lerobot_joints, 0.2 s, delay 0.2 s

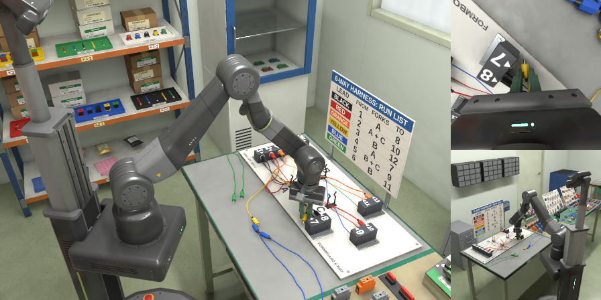R joints -30 57 80 -1 43 -50, 564 216 38, 0 -1 -100, -99 15 -1, 13. Torso joints 503. Base. Camera 559 -887 1054, -19 80 -56, 98 21 -4
{"j1.pos": -30.4, "j2.pos": 57.0, "j3.pos": 80.1, "j4.pos": -1.2, "j5.pos": 43.0, "j6.pos": -50.3, "grip.pos": 12, "t1.pos": 502.9, "forward.pos": 0.0, "left.pos": 0.0, "turn_left.pos": 0.0}

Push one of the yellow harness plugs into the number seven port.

{"j1.pos": -32.8, "j2.pos": 55.8, "j3.pos": 82.5, "j4.pos": -7.6, "j5.pos": 41.9, "j6.pos": -74.7, "grip.pos": 6, "t1.pos": 503.0, "forward.pos": 0.1, "left.pos": -0.1, "turn_left.pos": 0.0}
